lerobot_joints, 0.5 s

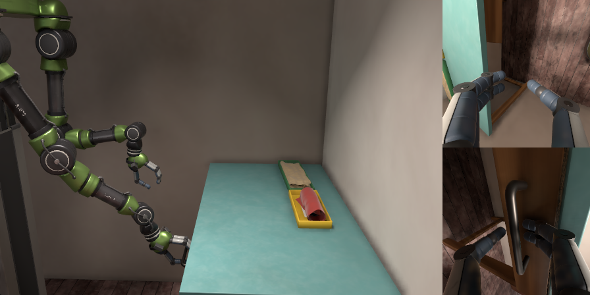R joints -19 19 33 -13 -32 29, 630 -89 716, 88 0 -47, 47 0 88, 28, tips 0 -26 145, 12 19 145, -12 19 145. L joints -3 -13 113 0 -108 3, 437 204 883, 53 0 -85, -85 0 -53, 36, tips 0 27 145, 12 -26 146, -12 -26 146. Torso joints 721. Base. Camera 813 -1295 1491, -5 96 -28, 100 5 -1
{"right_j1.pos": -19.0, "right_j2.pos": 19.1, "right_j3.pos": 33.4, "right_j4.pos": -13.5, "right_j5.pos": -32.0, "right_j6.pos": 29.5, "right_grip.pos": 22, "right_thumb_x.pos": 0.0, "right_thumb_y.pos": -26.5, "right_thumb_z.pos": 145.3, "right_index_x.pos": 11.5, "right_index_y.pos": 18.5, "right_index_z.pos": 144.8, "right_middle_x.pos": -11.5, "right_middle_y.pos": 19.1, "right_middle_z.pos": 144.7, "left_j1.pos": -3.2, "left_j2.pos": -12.7, "left_j3.pos": 112.6, "left_j4.pos": 0.4, "left_j5.pos": -107.9, "left_j6.pos": 3.0, "left_grip.pos": 29, "left_thumb_x.pos": 0.0, "left_thumb_y.pos": 27.2, "left_thumb_z.pos": 145.1, "left_index_x.pos": 11.5, "left_index_y.pos": -26.1, "left_index_z.pos": 146.5, "left_middle_x.pos": -11.5, "left_middle_y.pos": -26.2, "left_middle_z.pos": 146.2, "t1.pos": 720.7, "forward.pos": 0.0, "left.pos": 0.0, "turn_left.pos": 0.0}

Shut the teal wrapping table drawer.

{"right_j1.pos": -19.5, "right_j2.pos": 17.5, "right_j3.pos": 36.4, "right_j4.pos": -13.3, "right_j5.pos": -33.5, "right_j6.pos": 29.6, "right_grip.pos": 41, "right_thumb_x.pos": 0.0, "right_thumb_y.pos": -29.0, "right_thumb_z.pos": 145.3, "right_index_x.pos": 11.5, "right_index_y.pos": 40.7, "right_index_z.pos": 147.1, "right_middle_x.pos": -11.5, "right_middle_y.pos": 40.2, "right_middle_z.pos": 147.0, "left_j1.pos": -3.2, "left_j2.pos": -12.6, "left_j3.pos": 112.5, "left_j4.pos": 0.4, "left_j5.pos": -107.9, "left_j6.pos": 3.0, "left_grip.pos": 29, "left_thumb_x.pos": 0.0, "left_thumb_y.pos": 27.3, "left_thumb_z.pos": 145.1, "left_index_x.pos": 11.5, "left_index_y.pos": -26.4, "left_index_z.pos": 146.4, "left_middle_x.pos": -11.5, "left_middle_y.pos": -26.4, "left_middle_z.pos": 146.2, "t1.pos": 720.9, "forward.pos": -0.2, "left.pos": 0.0, "turn_left.pos": 0.0}
